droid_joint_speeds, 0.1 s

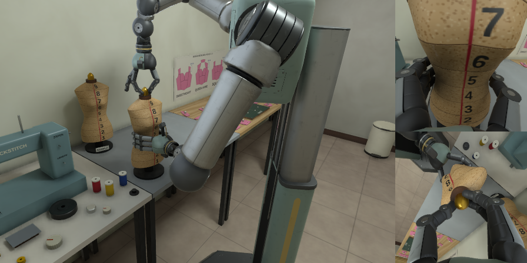R joints 119 41 -116 122 -73 15 160, 450 -195 382, 0 0 -100, 99 15 0, 17, tips 0 -17 144, 23 11 145, 0 18 147, -23 77 145. L joints 27 13 -104 84 54 -8 123, 443 -180 186, 74 -67 -4, -67 -74 0, 100, tips 0 62 146, 23 -60 147, 0 -55 148, -23 -60 147. Torso joints 860. Base. Camera 183 822 674, 4 -91 -41, -100 -7 5

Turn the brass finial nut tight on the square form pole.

[0.00, 0.00, 0.00, 0.00, 0.00, 0.00, 0.00, 0.98, 0.000, 0.000, 0.000, 0.000, -0.010, -0.005, 0.000, 0.001, 0.010, 0.000, 0.000, 0.000, 0.00, 0.00, 0.00, 0.00, 0.00, 0.00, 0.00, 0.32, 0.000, 0.000, 0.000, 0.000, 0.000, 0.000, 0.000, 0.000, 0.000, 0.000, 0.000, 0.000, 0.000, 0.000, 0.000, 0.00]
